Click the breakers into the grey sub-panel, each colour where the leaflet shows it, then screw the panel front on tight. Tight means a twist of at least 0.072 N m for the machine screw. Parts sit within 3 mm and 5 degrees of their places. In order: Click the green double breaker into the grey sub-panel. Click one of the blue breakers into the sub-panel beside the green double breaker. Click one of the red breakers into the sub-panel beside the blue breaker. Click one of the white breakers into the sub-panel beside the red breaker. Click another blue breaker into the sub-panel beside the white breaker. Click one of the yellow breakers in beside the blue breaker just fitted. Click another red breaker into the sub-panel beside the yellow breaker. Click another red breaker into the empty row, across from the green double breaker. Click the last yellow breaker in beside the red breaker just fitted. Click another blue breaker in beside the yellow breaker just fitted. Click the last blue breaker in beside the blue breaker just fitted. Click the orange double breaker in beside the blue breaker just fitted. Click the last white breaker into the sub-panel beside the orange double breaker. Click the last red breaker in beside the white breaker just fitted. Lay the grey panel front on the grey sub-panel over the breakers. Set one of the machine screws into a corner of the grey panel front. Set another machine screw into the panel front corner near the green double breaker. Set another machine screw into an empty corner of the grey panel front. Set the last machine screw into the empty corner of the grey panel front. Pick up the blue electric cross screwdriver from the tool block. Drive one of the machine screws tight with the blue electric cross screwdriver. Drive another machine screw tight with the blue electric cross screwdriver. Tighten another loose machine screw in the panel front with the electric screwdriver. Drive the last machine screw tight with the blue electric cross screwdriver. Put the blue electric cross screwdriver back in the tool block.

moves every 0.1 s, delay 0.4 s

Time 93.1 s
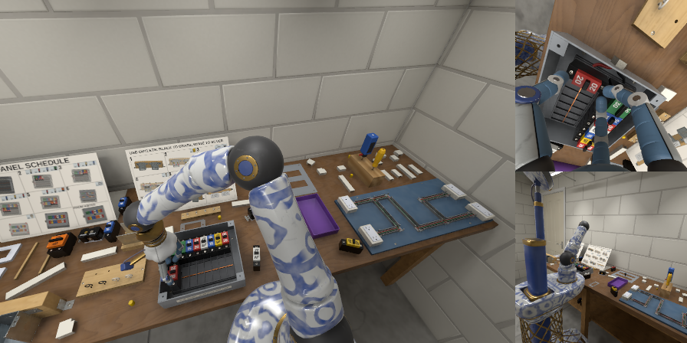C542 R430661319499600500475500597039t500440647i510506647m490506647e499554316

R536487506500495500500e531484494
R548494508500493500500e537483493
R554500509500491499500e538484490
R555503508499490499500e536486488
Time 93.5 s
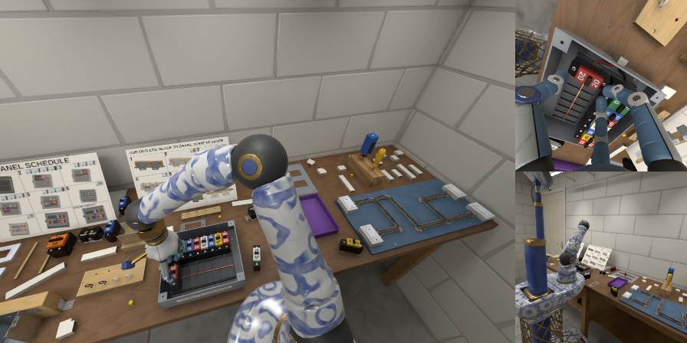C542 R434658320499600500473500596039t500440647i510506647m490506647e504551314

R555503508499489499500e536487486
R555502508500489499500e535488483
R555501508500488499500e533490482
R555501509500488499500e532492481
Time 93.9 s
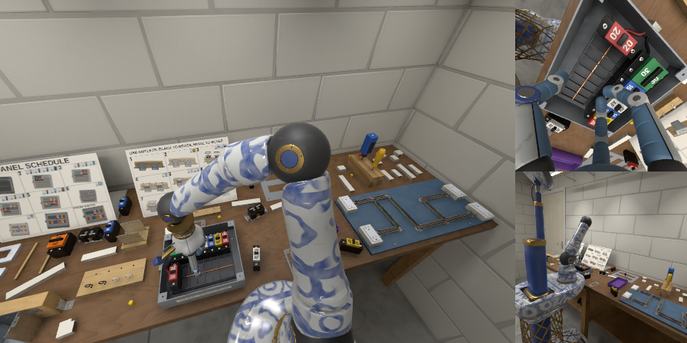C542 R455657323499600500461499592039t500440647i510506647m490506647e520544310

R556502508500487499500
R556502507499487499500
R556501507499487499500
R556501508500487499500e533500482
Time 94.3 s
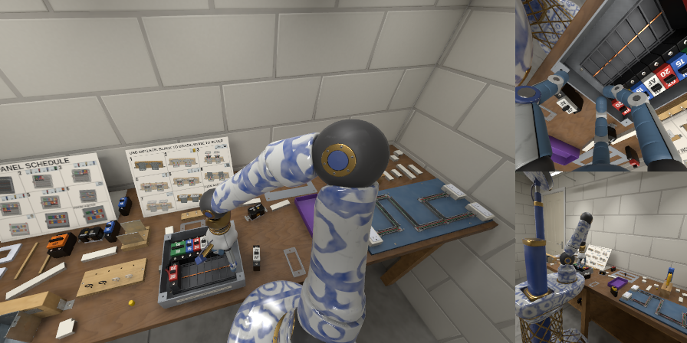C542 R479658327499600500445499584039t500440647i510506647m490506647e534540302

R556501508500487499500
R555502508500487499500
R555502509500486499500
R555502511501486498500
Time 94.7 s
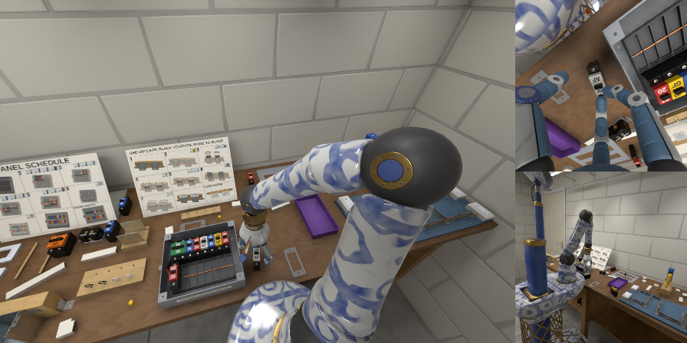C542 R503659330499600500430500571039t500440647i510506647m490506647e548538293

R556502511501487498500e535514485
R555502511500488499500
R556501511500489499500
R556501511500489498500
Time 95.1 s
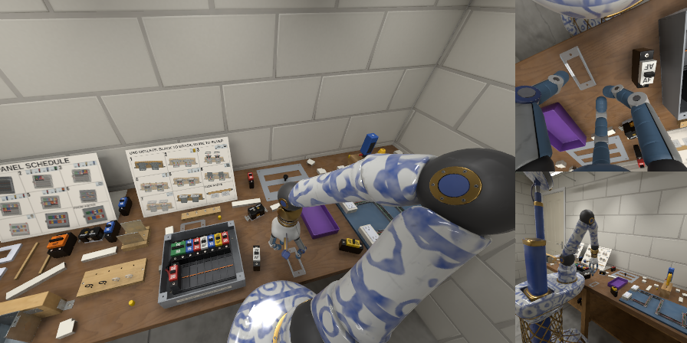C542 R527660334499600500417499555040t500440647i510506647m490506647e564542286

R555502510500489498500
R555503509500490499500
R555503508500491499500e524520487
R552503507501492498500e521519489
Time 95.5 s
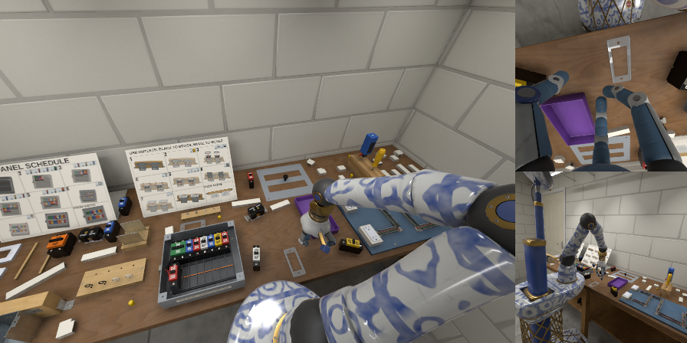C542 R551660338499600499408500540040t500440647i510506647m490506647e579549279

R542503507501494498500
R529502506500496499500
R515501504
R505500502
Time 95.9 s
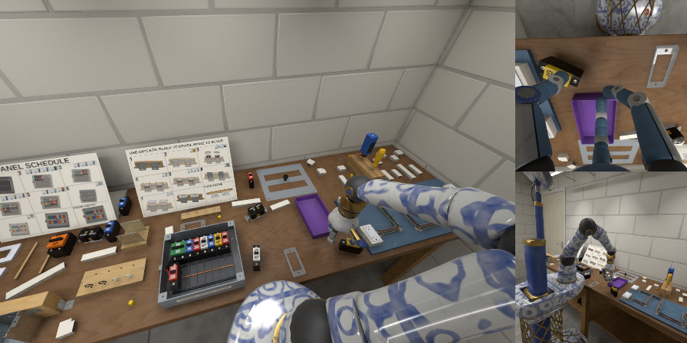C542 R574661341500600500404500526040t500440647i510506647m490506647e589558273

hold
hold
R500507500
R500514500
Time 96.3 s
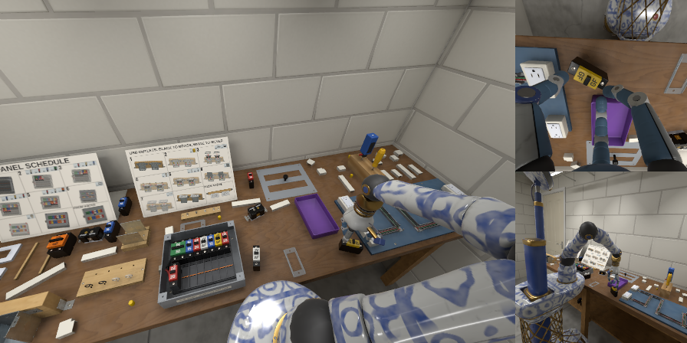C542 R582662343500600500403500523040t500440647i510506647m490506647e592561272

R500515500
R499512499
R499510499
R500507500
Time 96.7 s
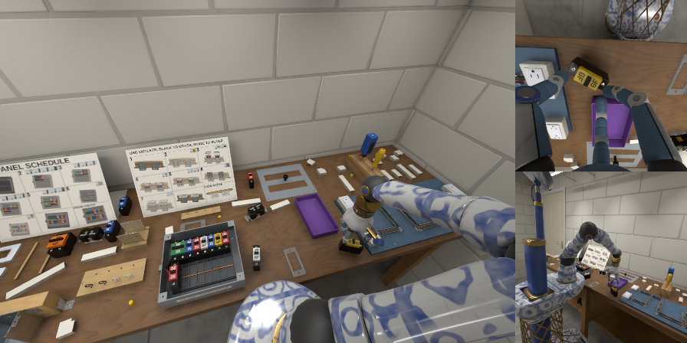C542 R582665343500600500403500523040t500440647i510506647m490506647e593562274

R500504500
R500501500
hold
Rm499500500
